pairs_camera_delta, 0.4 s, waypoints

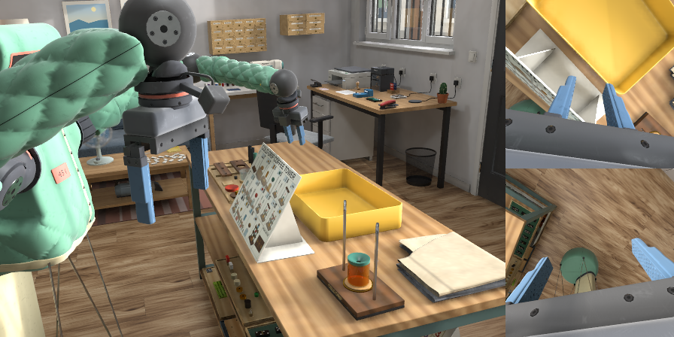R -100 35 608, 4 95 32, -45 30 -84, 110. L 147 -96 1582, 24 83 50, 76 17 -63, 38. Base. Camera 742, -5 -95 -32

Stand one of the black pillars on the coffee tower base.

R: position x=+0 y=+0 z=+0 | L: position x=-42 y=-44 z=+139 rotation rx=+5.2 ry=+3.3 rz=-3.1 | base forward=+0 left=+0 turn_left=+0.0
